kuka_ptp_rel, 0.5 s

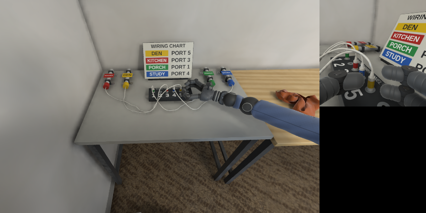R joints 52 58 -75 106 -1 19 151, 811 -106 71, 42 91 -7, 91 -42 4, 23, tips 0 -23 159, 15 22 160, -15 22 160. Torso joints 646. Camera 136 -2 621, 68 4 -73, 6 -100 0

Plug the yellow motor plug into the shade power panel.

PTP_REL {A1 7.67, A2 3.72, A3 -0.21, A4 -0.19, A5 -12.88, A6 8.60, A7 -7.94}
GRIP(23.0)
